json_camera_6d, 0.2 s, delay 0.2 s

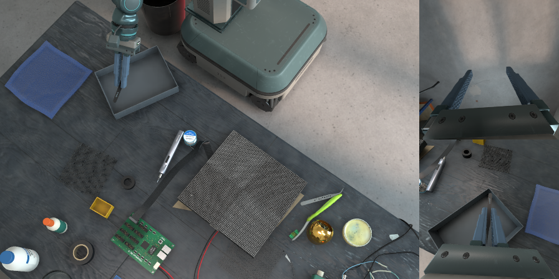R -249 -160 1252, -17 82 55, -95 -28 11, 8. L 921 -357 1350, 2 31 95, 60 -76 24, 80. Camera 1944, -2 -32 -95
{"right": {"position": [-0.249, -0.160, 1.252], "rotation": [-0.245, 0.504, -0.829, -0.954, -0.277, 0.113], "gripper": 0.008}, "left": {"position": [0.921, -0.357, 1.350], "rotation": [-0.798, -0.568, 0.203, 0.603, -0.761, 0.239], "gripper": 0.080}}

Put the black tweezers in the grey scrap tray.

{"right": {"position": [-0.247, -0.158, 1.254], "rotation": [-0.243, 0.504, -0.829, -0.955, -0.275, 0.113], "gripper": 0.000}, "left": {"position": [0.921, -0.357, 1.351], "rotation": [-0.798, -0.567, 0.204, 0.603, -0.761, 0.240], "gripper": 0.080}}
